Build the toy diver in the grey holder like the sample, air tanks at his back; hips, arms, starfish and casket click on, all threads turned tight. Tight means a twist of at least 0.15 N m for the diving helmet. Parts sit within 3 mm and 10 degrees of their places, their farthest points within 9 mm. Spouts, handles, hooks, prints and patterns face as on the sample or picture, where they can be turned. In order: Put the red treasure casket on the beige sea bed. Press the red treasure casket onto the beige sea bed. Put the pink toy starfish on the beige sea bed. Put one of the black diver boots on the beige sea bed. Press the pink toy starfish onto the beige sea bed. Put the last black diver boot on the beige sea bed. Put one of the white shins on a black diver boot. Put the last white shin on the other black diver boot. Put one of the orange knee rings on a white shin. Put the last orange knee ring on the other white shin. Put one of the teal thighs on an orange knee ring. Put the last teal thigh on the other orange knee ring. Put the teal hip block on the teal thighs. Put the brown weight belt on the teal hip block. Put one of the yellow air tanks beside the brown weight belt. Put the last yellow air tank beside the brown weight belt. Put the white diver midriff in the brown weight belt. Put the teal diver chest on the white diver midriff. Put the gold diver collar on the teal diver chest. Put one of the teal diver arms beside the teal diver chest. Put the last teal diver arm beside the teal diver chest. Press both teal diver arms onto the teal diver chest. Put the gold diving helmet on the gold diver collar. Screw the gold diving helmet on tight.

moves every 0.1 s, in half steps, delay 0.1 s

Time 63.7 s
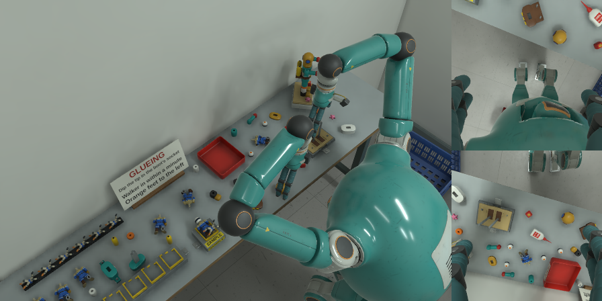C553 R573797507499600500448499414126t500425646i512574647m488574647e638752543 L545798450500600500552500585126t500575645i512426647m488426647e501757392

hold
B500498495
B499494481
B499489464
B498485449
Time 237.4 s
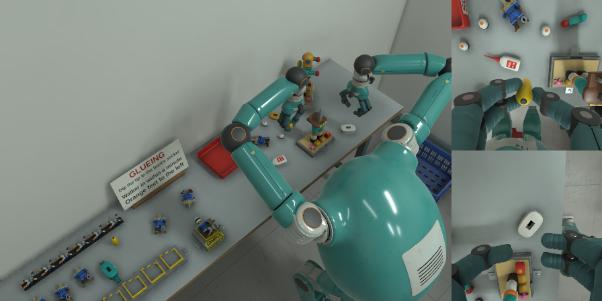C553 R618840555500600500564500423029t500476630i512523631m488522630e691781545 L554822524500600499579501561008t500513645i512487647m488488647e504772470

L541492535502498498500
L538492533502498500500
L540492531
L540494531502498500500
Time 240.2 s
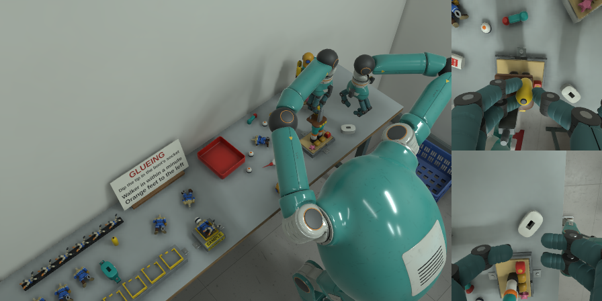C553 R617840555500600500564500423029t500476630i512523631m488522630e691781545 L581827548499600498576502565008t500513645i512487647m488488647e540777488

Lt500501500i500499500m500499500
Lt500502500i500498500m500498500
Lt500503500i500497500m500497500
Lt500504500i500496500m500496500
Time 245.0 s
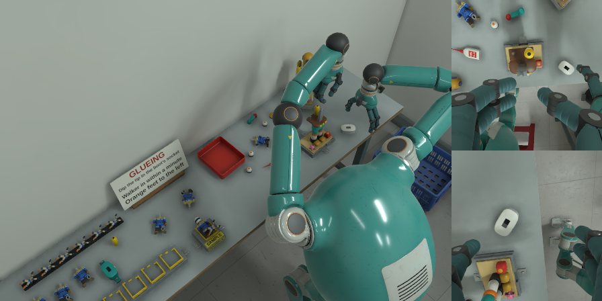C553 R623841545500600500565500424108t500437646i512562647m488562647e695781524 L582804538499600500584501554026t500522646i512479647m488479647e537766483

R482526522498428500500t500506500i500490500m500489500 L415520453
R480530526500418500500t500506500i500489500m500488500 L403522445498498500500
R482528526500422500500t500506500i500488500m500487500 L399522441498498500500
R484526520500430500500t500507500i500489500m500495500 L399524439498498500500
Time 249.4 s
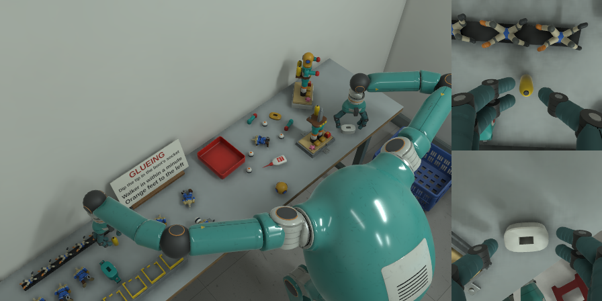C553 R617862552500600500600500502068t500457646i512543647m488542647e688790534 L395859431500600500576500565026t500522646i512478647m488479647e459792394

R500520500t500502500 L500520500t500497500i500503500m500503500
Rt500504500i500497500m500497500 Lt500496499i500503499m500504499
R500502500t500499500i500499500m500499500 Lt500499500i500501500m500501500
Rt500499500 L500500500
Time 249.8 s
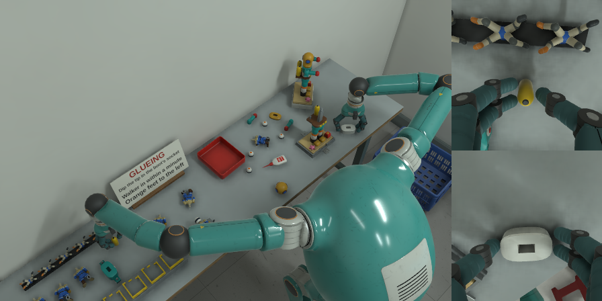C553 R617865552500600500600500502062t500460646i512539647m488539647e688791534 L395861431500600500576500565019t500519645i512482646m488482646e459793394

Rt500505500i500495500m500495500 Lt500496500i500504500m500505500
Rt500505500
Ri500495500m500495500 Lt500496500i500505500m500505500
Rt500505500i500495500m500495500 Lt500496500i500504500m500505500
Rt500501500i500495500m500499500 Lt500501500i500504500m500502500
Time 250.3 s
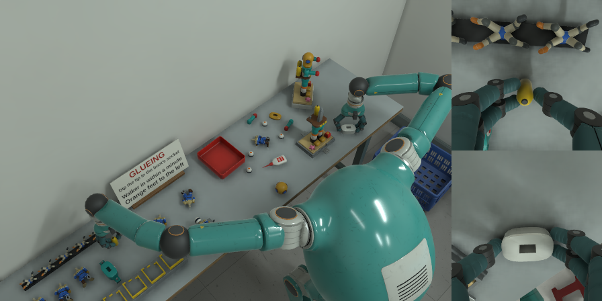C553 R617865552500600500600500502055t500463646i512535647m488536647e688791534 L395861431500600500576500565012t500515645i512485646m488486647e459793394

Ri500499500 Lt500499500i500501500
Rt500505499i500497499m500496499 Lt500496498i500502499m500503498
Rt500510498i500495499m500493499 Lt500491496i500504498m500506497
Rt500512497i500492498m500491498 Lt500489496i500507497m500507497
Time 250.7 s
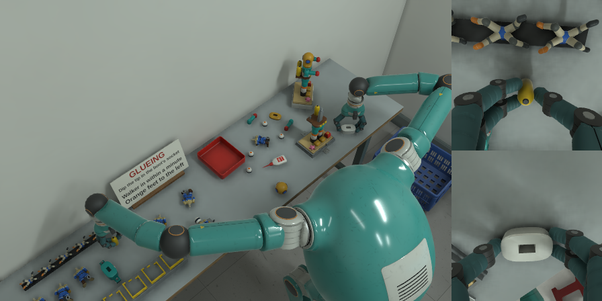C553 R617865552500600500600500502054t500463646i512534647m488535647e688791534 L395861431500600500576500565011t500516646i512487647m488488647e459793394

Rt500511498
R500494500t500511498i500491498m500491498 L500494500
R500484500 L500484500
R500468500m500491499 L500468500m500507497
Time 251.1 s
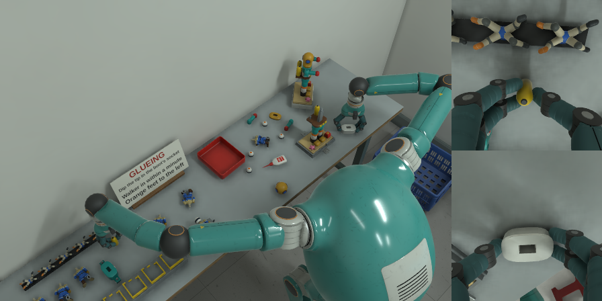C553 R617864552500600500600500502052t500465645i512533646m488534646e688791534 L395861431500600500576500565008t500513645i512487646m488488646e459793394

R500450500i500492499 L500450500
R500446500 L500448500
R500458500 L500458500
R500474500 L500474500
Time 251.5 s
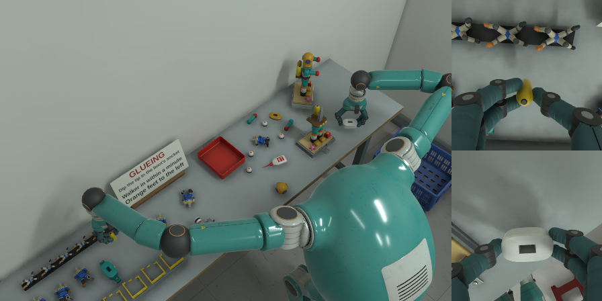C553 R617855552500600500600500502052t500465645i512533646m488534647e689788533 L395851431500600500576500565008t500513645i512487646m488488646e460790393

R500490500
hold
hold
hold
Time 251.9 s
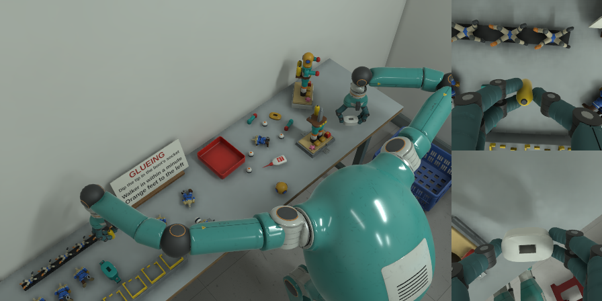C553 R617852553500600500600500502052t500465645i512533646m488534647e689788533 L395848431500600500576500565008t500513645i512487646m488488646e460790393

L510504506500498500500
L524506514500496500500
L546504525500494500500
L569504539500492500500
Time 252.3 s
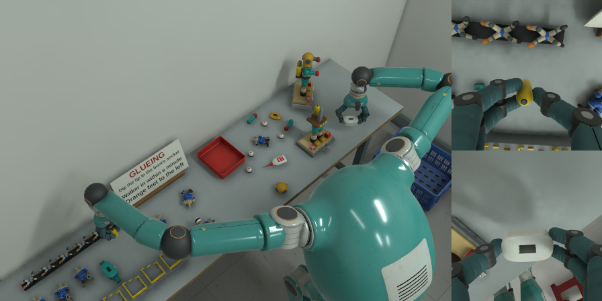C553 R617852553500600500600500502052t500465645i512533646m488534647e689788533 L401849434500600500574500567008t500513645i512487646m488488646e461789390

L587500551500490500500
L597494557500488498500
L601488561502486498500
L601486561502486498500
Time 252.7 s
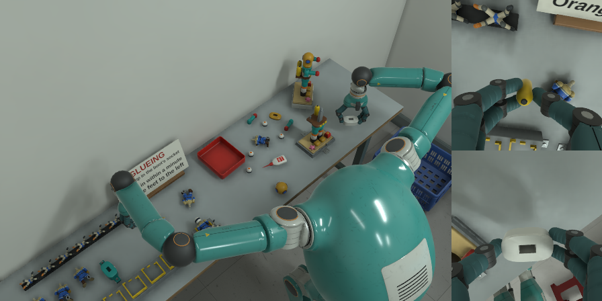C553 R617852553500600500600500502052t500465645i512533646m488534647e689788533 L418848444499600500569501573008t500513645i512487646m488488646e463786385

L603484558500488498500
L603482558500488498500
L601482561500488498500
L601484561500486498500e491498534
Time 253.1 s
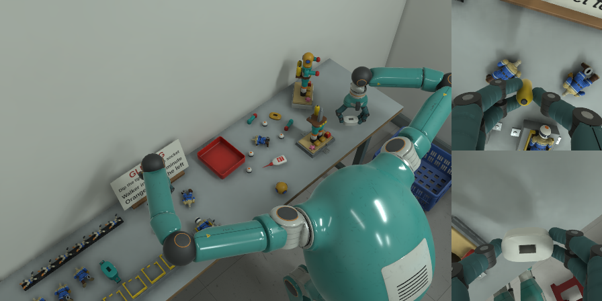C553 R617852552500600500600500502052t500465645i512533646m488534647e689788533 L444844459499600500561500579008t500513645i512487646m488488646e463786387

L601484559500486498500
L601480559500488498500
L601482559500488498500
L601484561500486500500
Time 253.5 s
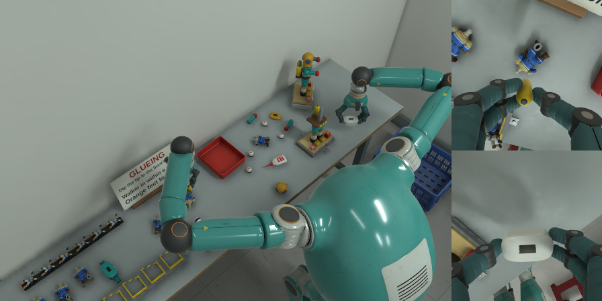C553 R617852552500600500600500502052t500465645i512533646m488534647e689788533 L463841471500600500554500584008t500513645i512487646m488488646e461785395

L601484561500486500500e493496580
L601482559500486498500e499492586
L601482559500486498500e505492594
L599482559500488498500
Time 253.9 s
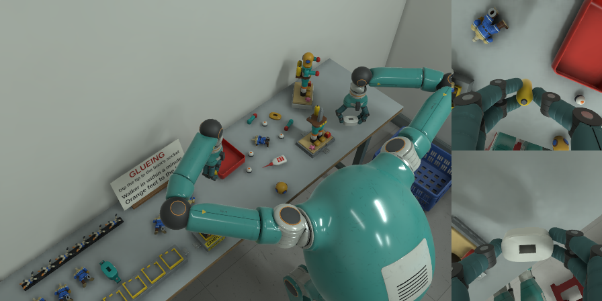C553 R617852552500600500600500502052t500465645i512533646m488534647e689788533 L488837486500600500544500590008t500513645i512487646m488488646e459784418

L599482559500488500500
L601484559500486500500
L601484559500486500500e540484603
L601482559500488498500e547480597
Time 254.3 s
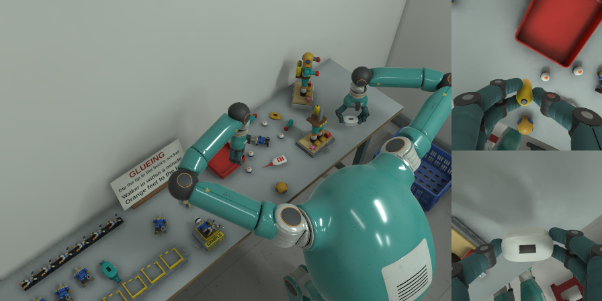C553 R617852553500600500600500502052t500465645i512533646m488534647e689788533 L511833499499600500535501594008t500513645i512487646m488488646e466782441

L601482559500488498500e555480593
L601484559500488500500
L601484559502488500500
L601482559502486500500
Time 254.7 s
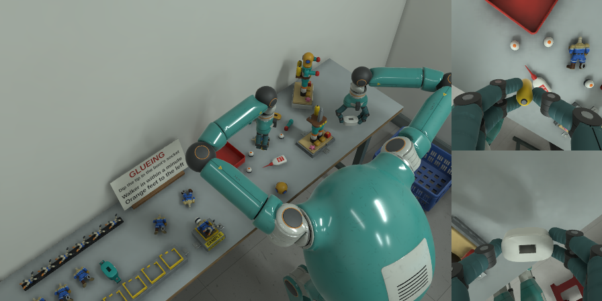C553 R617852553500600500600500502052t500465645i512533646m488534647e689788533 L530829511499600499527501596008t500513645i512487646m488488646e476779457

L601482559502486500500
L601484559502488500500
L601482561500488498500
L597482559500488498500
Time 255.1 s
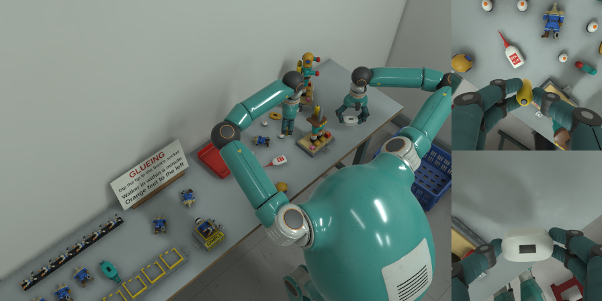C553 R617852553500600500600500502052t500465645i512533646m488534647e689788533 L553826524499600500517500599008t500513645i512487646m488488646e495776474

L589486551502490500500
L575488543502492500500
L552490531502494500500
L530494518502496500500
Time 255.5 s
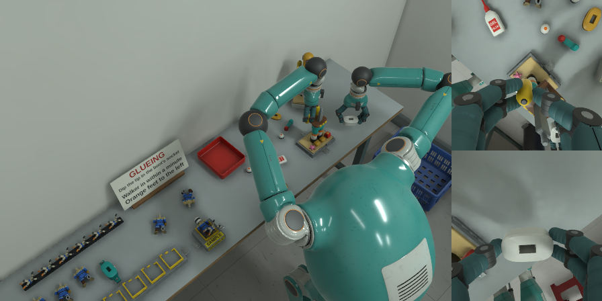C553 R617852553500600500600500502052t500465645i512533646m488534647e689788533 L572822535499600499509501600008t500513645i512487646m488488646e519774484

L512498508
L504500502
hold
hold
L498500512498498498500
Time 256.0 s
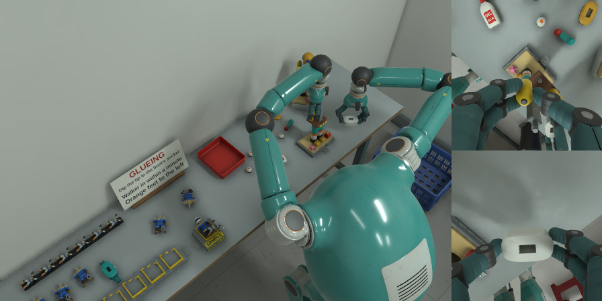C553 R617852553500600500600500502052t500465645i512533646m488534647e689788533 L574822536500600500508500600008t500513645i512487646m488488646e521774485

L498502524496498498500
L500504526494500498500
L502506524
L500508516498500500500
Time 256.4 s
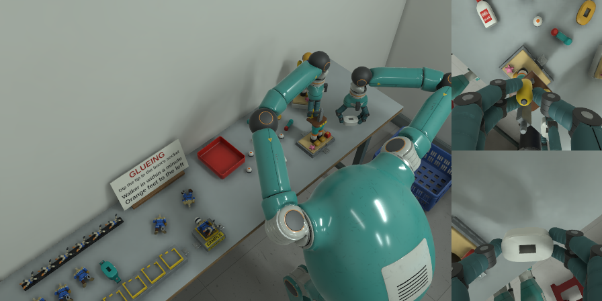C553 R617852553500600500600500502052t500465645i512533646m488534647e689788533 L574822540501600497508503600008t500513645i512487646m488488646e525776486

L498510508
L500512502
L500512500
L500506500
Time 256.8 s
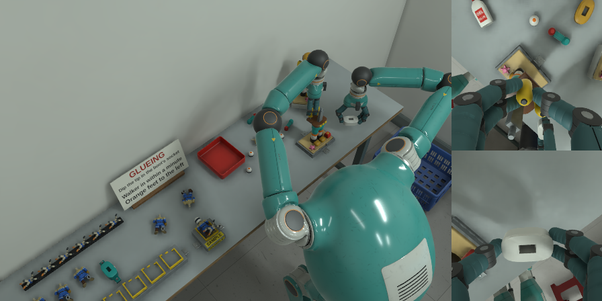C553 R617852553500600500600500502052t500465645i512533646m488534647e689788533 L574825543501600496508504600008t500513645i512487646m488488646e527778487

hold
hold
L500504500
L500508500
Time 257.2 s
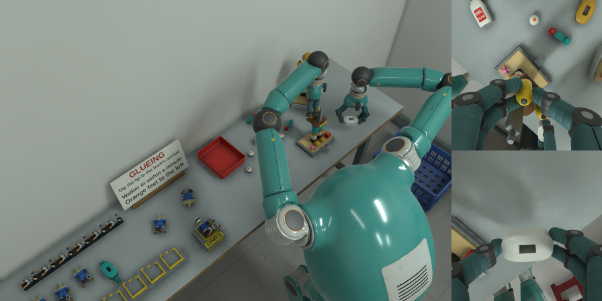C553 R617852553500600500600500502052t500465645i512533646m488534647e689788533 L574825543501600496508504600008t500513645i512487646m488488646e527778487

L500508500
L500508500t500494498i500506498m500505499
Lt500498499i500502499m500502499
Lt500501500i500499500m500499500
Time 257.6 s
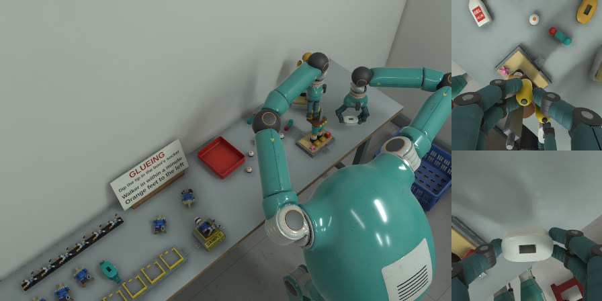C553 R617852553500600500600500502052t500465645i512533646m488534647e689788533 L574827543501600496508504600009t500514645i512487646m488488646e527779487

Lt500502500i500498500m500498500
Lt500503500i500496500m500497500
Lt500504500i500496500m500496500
hold
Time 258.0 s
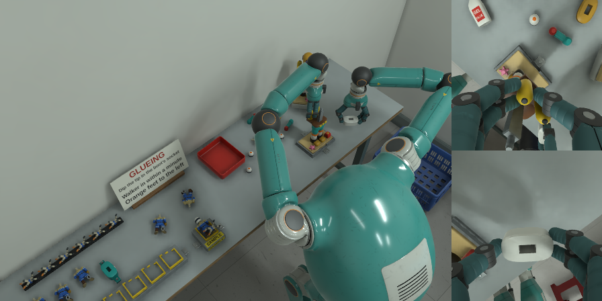C553 R617852553500600500600500502052t500465645i512533646m488534647e689788533 L574827543501600496508504600013t500516645i512485646m488486646e527779487

Lm500497500
Li500499500m500498500
Lt500501500i500499500m500498500
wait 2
R496490490500496500500 L490502492500496500500t500509500i500491500m500492500
R492478478500492500500 L476502482500490500500t500515500i500485500m500486500
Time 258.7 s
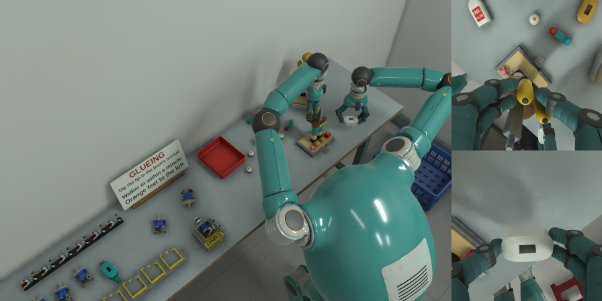C553 R617852552500600500600500503052t500465645i512533646m488534647e689788533 L574827542501600496507504600021t500520645i512481646m488481646e525779487

R483458462500484500500 L454504467500482500500
R475440446500476500500 L435508451498474500500m500491500e412488471
R465424437500468500500e470494520 L417510437498468500500
R455414437498464500500e455496535 L407510429500464502500
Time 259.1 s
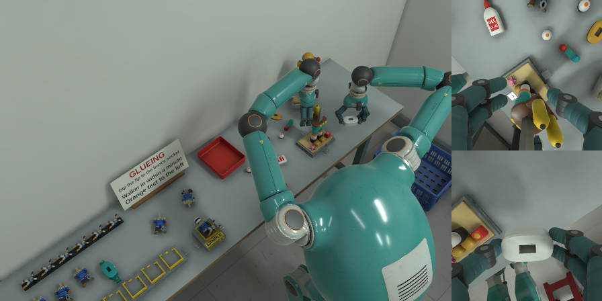C553 R613841543500600500599500517052t500465645i512533646m488534647e686786535 L562829534501600496491504600049t500534645i512467647m488468647e507777481

R445410447498464500500e431494547 L403512427500464502500
R439412463498466500500 L405512427498464502500
R444428481498470500500 L405512427498464500500
R450448495498478498500 L405512427498462500500
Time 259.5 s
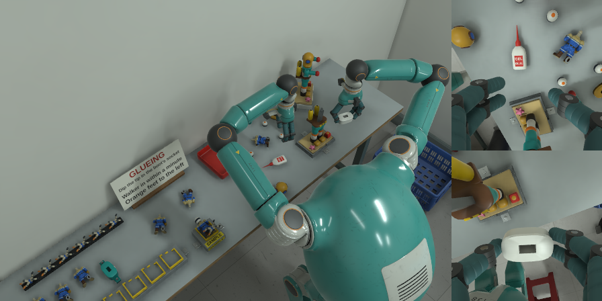C553 R603824533500600500592500540052t500465645i512533646m488534647e674785543 L544831520501600497467503594050t500535645i512467646m488467647e489776470

R456460503500482498500e444486521 L405510427498462502500
R462466505500484500500e456476509 L405510427498464502500
R462468505500484500500e462476507 L405510427500464502500
R462474507500482500500e462476505 L405510427500464502500
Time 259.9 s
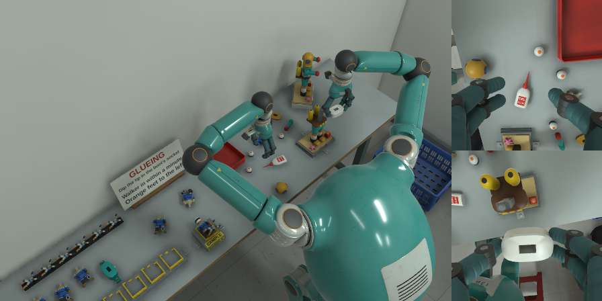C553 R593814533500600500584500554052t500465645i512533646m488534647e660782547 L522834503501600497442503581050t500535645i512467646m488467647e472777449

R468490506500482500500e474482502 L403512427498462500500
R478504504500484502500e484490500 L403512427498462500500
R490508502 L405512427500464502500
R498504500 L405510427500464502500
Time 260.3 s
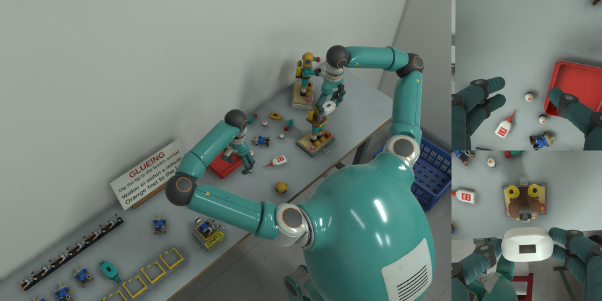C553 R586811534500600500576500565052t500465645i512533646m488534647e654778548 L498836485502600498419502558050t500535645i512467646m488467647e461779417

R500500500500500500500 L405510429500462502500
L405510429500464502500
L403512427498464502500
L403512427498462502500
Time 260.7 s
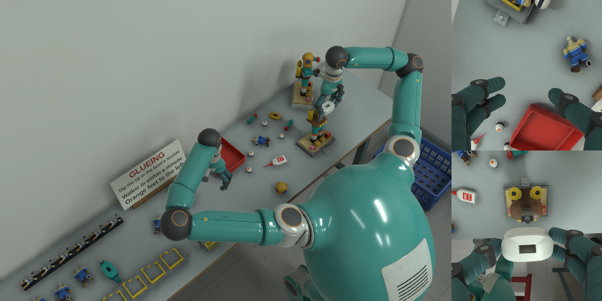C553 R585811534500600500576500565052t500465645i512533646m488534647e654778548 L477839469501600499406501533050t500535645i512467646m488467647e461782394

L405510427500462500500
L405510427500464500500
L403512427500464502500
L403512429500464502500e521508450
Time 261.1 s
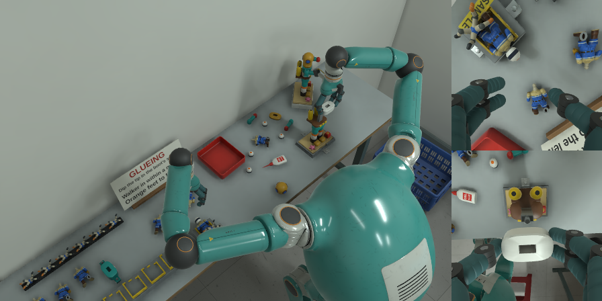C553 R585811534500600500576500565052t500465645i512533646m488534647e654778548 L459841454502600499400502508050t500535645i512467646m488467647e465783381

L405512429500462502500
L405510429500462502500
L403512427500464502500
L405512427500464502500
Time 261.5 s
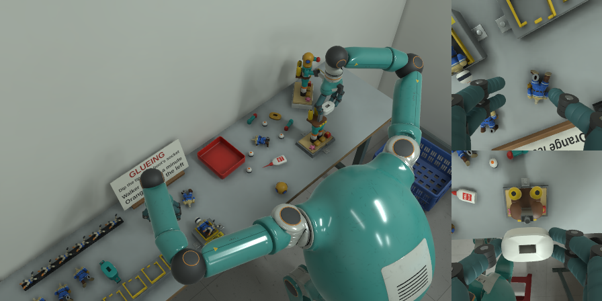C553 R586811534500600500576500565052t500465645i512533646m488534647e654779548 L437843438501600499402501480050t500535645i512467646m488467647e470784371

L405512425500462502500
L405510427500462502500
L405510429500464502500
L405512431500464502500
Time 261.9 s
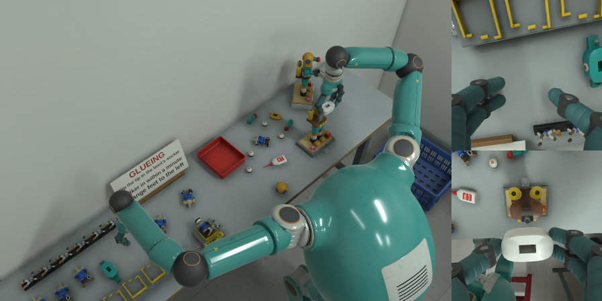C553 R585811534500600500576500565052t500465645i512533646m488534647e654779548 L414846419501600500414501450050t500535645i512467646m488467647e470784372

L413512437500466502500
L427508445500472502500
L449504461500480502500
L470502476500488502500
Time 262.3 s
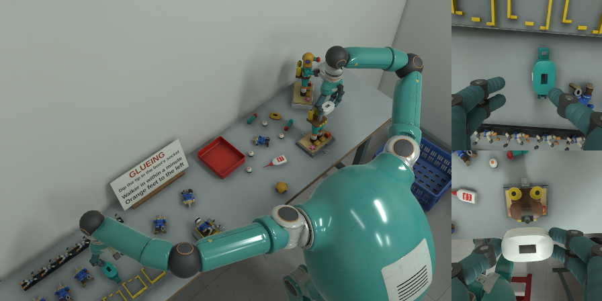C553 R585811534500600500576500565052t500465645i512533646m488534647e654779548 L396848406501600501428501431050t500535645i512467646m488467647e465786380

L486502490
hold
L500500500498500500500
hold
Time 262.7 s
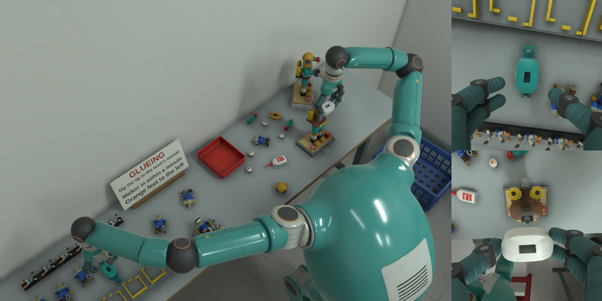C553 R585811534500600500576500565052t500465645i512533646m488534647e654779548 L394849404500600501430500429050t500535645i512467646m488467647e464787381

hold
R492502508 L500508500
R486504516500500498500e488494500 L500518500
R484504518e488488498 L500534500
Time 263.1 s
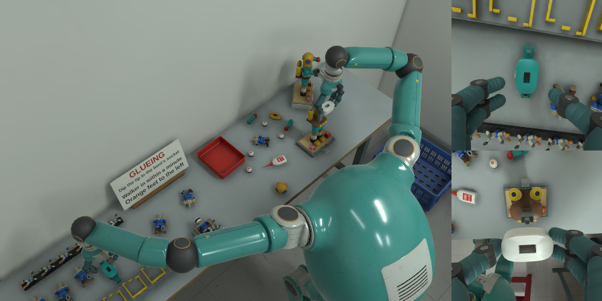C553 R585812534500600500576500565052t500465645i512533646m488534647e653779548 L394849404500600500430500428050t500535645i512467646m488467647e464787381

R486504516502498498500e490492500 L500546500500502500500
R492508512e494500502 L500548502
R496514506e500506502 L500542500
R500518502e504504500 L500530500
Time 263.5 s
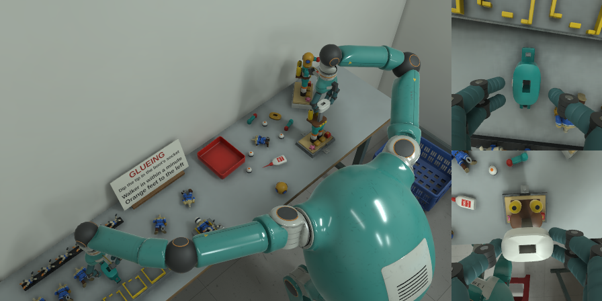C553 R582813538502600500575499566052t500465645i512533646m488534647e651778549 L394859404500600500429500429050t500535645i512467646m488467647e464788382

R500518500e504508502 L500520500
R500516500e504506502
R500514500
R500508500
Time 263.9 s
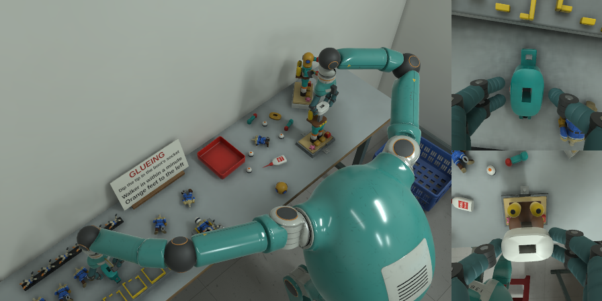C553 R582817538502600501575498566052t500465645i512533646m488534647e652779549 L394863404500600500429500429050t500535645i512467646m488467647e463789383

hold
hold
hold
R500508500 Lt500495500i500505500m500505500
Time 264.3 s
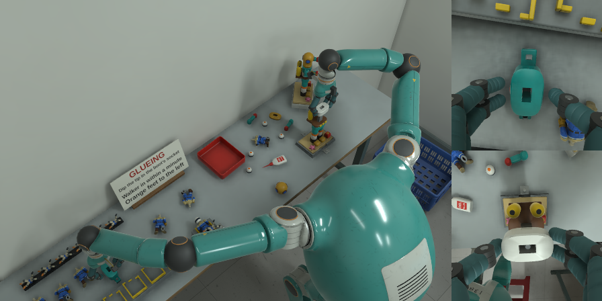C553 R582818538502600501575498566052t500465645i512533646m488534647e652779549 L394863404500600500429500429050t500535645i512467646m488467647e463789383

R500518500
R500534500 Lm500505500
R500546500 Lt500495500i500505500m500505500
R500546500 Lt500495500i500505500m500505500
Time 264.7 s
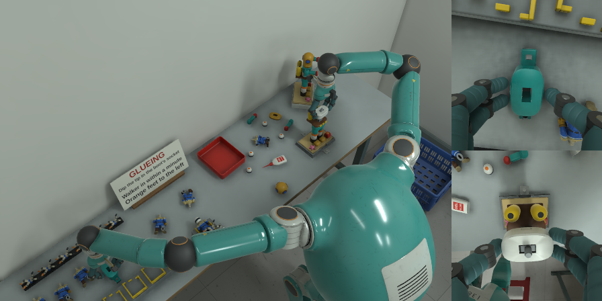C553 R582824538502600501575498566052t500465645i512534646m488534647e653781549 L394863404500600500429500429042t500530645i512471647m488471647e463789383

R500538500 Lt500495500i500505500m500505500
R500526500 Lt500495500i500505500m500505500
R500514500t500508499i500494499m500493499 Lt500499500i500501500m500501500
R500506500t500503500i500498500m500498500 Lt500495499i500503499m500504499
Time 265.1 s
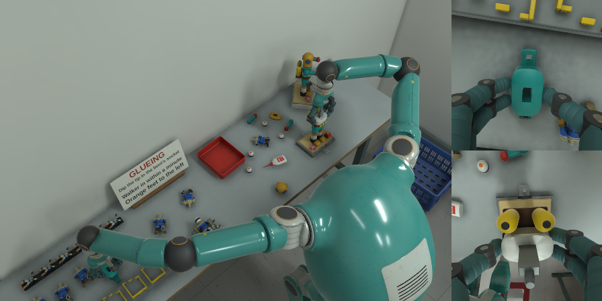C553 R582831538502600500575499566052t500465645i512534646m488534647e654784550 L394863404500600500429500429034t500527646i512475647m488475647e463789383

Rt500499500i500501500m500501500 Lt500491497i500506498m500507498
Rt500498500i500502500m500502500 Lt500489497i500508498m500508498
Rt500497500i500503500m500503500 Lt500488497i500508498m500509498
Rt500496500i500504500m500504500 Lt500489497
hold
Ri500503500
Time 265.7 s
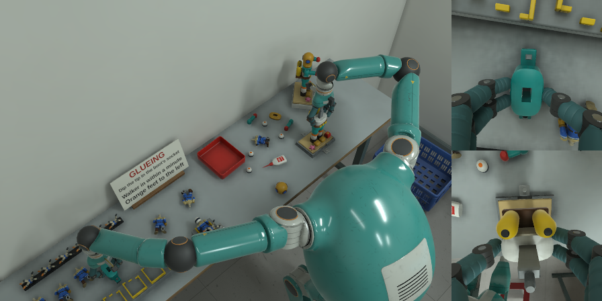C553 R582831538501600500575499566059t500461645i512537647m488538647e654785550 L394863404500600500429500429033t500525645i512475646m488475647e463789383

hold
L500490500
L500478500
L500458500
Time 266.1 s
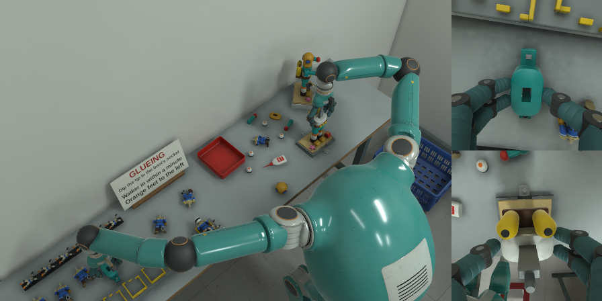C553 R582831538502600500575499566062t500460645i512539647m488539647e654785550 L394861404500600500429500429033t500525645i512475646m488475647e464788382

L500444500
L500452500
L500466500
L500482500
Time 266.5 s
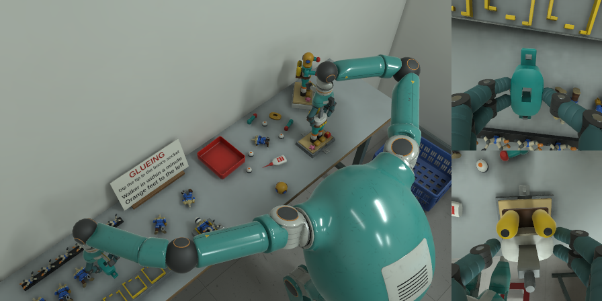C553 R582831538502600500575499566062t500460645i512539647m488539647e654785550 L393851404500600500429500429033t500525645i512475646m488475647e464787381

hold
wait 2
Rt500498501i500502501m500502501
Rt500489503i500510502m500510502
Rt500478503i500522502m500522502
